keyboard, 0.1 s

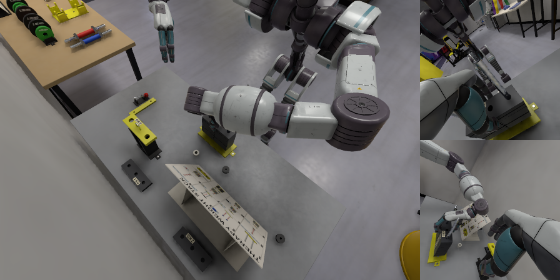R -144 492 675, 3 95 -31, 12 -31 -94, 67, tips 21 14 153, 30 102 155, 6 102 155. L 68 721 505, -1 100 1, -71 0 -71, 50, tips 21 -21 153, 30 -91 155, 6 -91 155. Base. Camera 881, 3 87 50, 100 -3 0

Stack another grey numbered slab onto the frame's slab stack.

R> x1 thumb 29 17 -2 index 1 19 -3 middle 0 14 2 L> x15
